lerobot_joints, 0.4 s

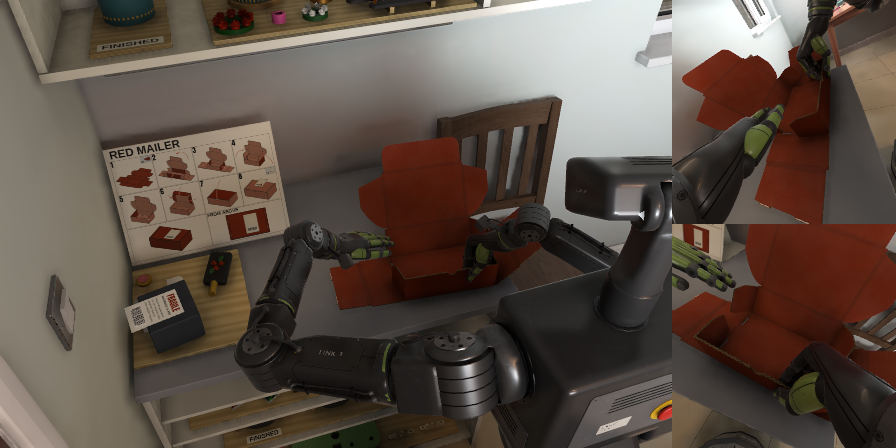R joints 37 25 -44 115 36 -89 65, 445 -36 831, -19 37 -91, 98 -1 -21, 0, tips 16 36 124, 17 48 123, 3 49 125, -12 48 122, -27 49 109. L joints 60 54 -64 87 107 -58 -41, 509 207 850, -5 -18 -98, -45 88 -14, 30, tips 55 -104 74, 27 -144 97, 4 -154 102, -17 -145 98, -40 -123 85. Torso joints 364. Base. Camera -335 487 1794, 72 -19 -66, -29 -96 -3
{"right_j1.pos": 36.7, "right_j2.pos": 24.8, "right_j3.pos": -44.1, "right_j4.pos": 114.6, "right_j5.pos": 35.8, "right_j6.pos": -89.2, "right_j7.pos": 65.3, "right_grip.pos": 0, "right_thumb_x.pos": 15.5, "right_thumb_y.pos": 36.3, "right_thumb_z.pos": 123.6, "right_index_x.pos": 17.4, "right_index_y.pos": 48.4, "right_index_z.pos": 122.9, "right_middle_x.pos": 3.2, "right_middle_y.pos": 48.8, "right_middle_z.pos": 124.8, "right_ring_x.pos": -12.5, "right_ring_y.pos": 47.8, "right_ring_z.pos": 121.7, "right_little_x.pos": -27.2, "right_little_y.pos": 48.6, "right_little_z.pos": 109.1, "left_j1.pos": 59.9, "left_j2.pos": 54.1, "left_j3.pos": -63.5, "left_j4.pos": 87.5, "left_j5.pos": 106.6, "left_j6.pos": -58.1, "left_j7.pos": -41.3, "left_grip.pos": 31, "left_thumb_x.pos": 55.1, "left_thumb_y.pos": -103.9, "left_thumb_z.pos": 74.1, "left_index_x.pos": 27.0, "left_index_y.pos": -143.6, "left_index_z.pos": 96.7, "left_middle_x.pos": 4.5, "left_middle_y.pos": -153.7, "left_middle_z.pos": 101.9, "left_ring_x.pos": -17.4, "left_ring_y.pos": -144.6, "left_ring_z.pos": 97.9, "left_little_x.pos": -39.8, "left_little_y.pos": -122.6, "left_little_z.pos": 85.1, "t1.pos": 363.8, "forward.pos": 0.0, "left.pos": 0.0, "turn_left.pos": 0.0}

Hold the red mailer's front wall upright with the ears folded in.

{"right_j1.pos": 36.4, "right_j2.pos": 24.7, "right_j3.pos": -44.4, "right_j4.pos": 114.3, "right_j5.pos": 35.6, "right_j6.pos": -89.3, "right_j7.pos": 65.4, "right_grip.pos": 0, "right_thumb_x.pos": 19.0, "right_thumb_y.pos": 69.3, "right_thumb_z.pos": 107.6, "right_index_x.pos": 19.7, "right_index_y.pos": 35.4, "right_index_z.pos": 115.9, "right_middle_x.pos": 5.0, "right_middle_y.pos": 38.7, "right_middle_z.pos": 119.2, "right_ring_x.pos": -11.3, "right_ring_y.pos": 42.5, "right_ring_z.pos": 118.6, "right_little_x.pos": -27.3, "right_little_y.pos": 48.7, "right_little_z.pos": 109.1, "left_j1.pos": 48.6, "left_j2.pos": 48.7, "left_j3.pos": -56.6, "left_j4.pos": 81.8, "left_j5.pos": 122.4, "left_j6.pos": -48.3, "left_j7.pos": -58.7, "left_grip.pos": 31, "left_thumb_x.pos": 55.7, "left_thumb_y.pos": -103.8, "left_thumb_z.pos": 73.6, "left_index_x.pos": 27.0, "left_index_y.pos": -143.6, "left_index_z.pos": 96.7, "left_middle_x.pos": 4.7, "left_middle_y.pos": -153.4, "left_middle_z.pos": 101.3, "left_ring_x.pos": -17.3, "left_ring_y.pos": -144.0, "left_ring_z.pos": 98.3, "left_little_x.pos": -39.7, "left_little_y.pos": -123.1, "left_little_z.pos": 84.9, "t1.pos": 362.8, "forward.pos": 0.1, "left.pos": 0.3, "turn_left.pos": 0.0}
